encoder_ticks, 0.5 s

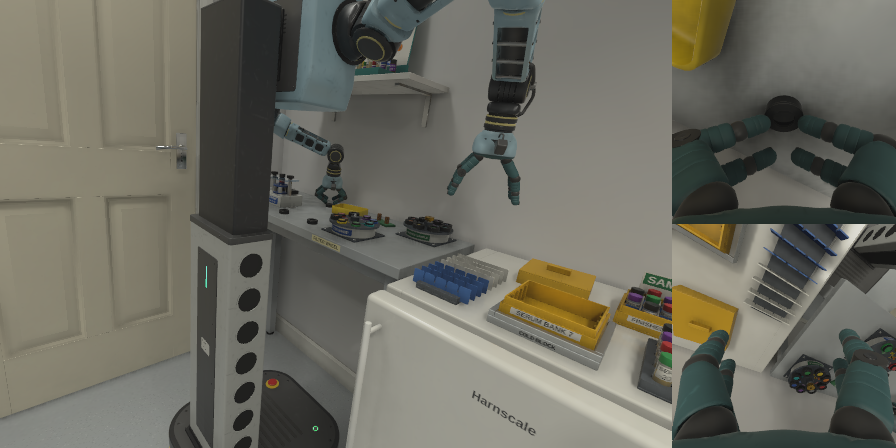R joints 61 120 -86 135 88 -55 -105, 276 -415 1051, 14 9 -99, -51 86 1, 112, tips 19 -66 131, 19 66 131, -19 66 131, -19 -66 131. L joints 41 44 -70 83 41 -71 5, 490 290 858, 17 20 -97, -77 64 0, 23, tips 19 20 109, 19 -20 109, -19 -15 107, -19 15 107. Torso joints 858. Base. Camera -474 -713 1130, 69 68 -25, 72 -69 11
2739,3413,1066,3587,3044,1423,854,112,19,-66,131,19,66,131,-19,66,131,-19,-66,131,2512,2546,1247,2995,2518,1245,2100,23,19,20,109,19,-20,109,-19,-15,107,-19,15,107,858,0,0,2048

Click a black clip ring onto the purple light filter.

2739,3414,1065,3588,3044,1424,853,112,19,-66,131,19,66,131,-19,66,131,-19,-66,131,2525,2568,1248,3103,2518,1169,2154,8,19,12,106,19,-9,103,-19,-11,106,-19,11,106,858,0,0,2048
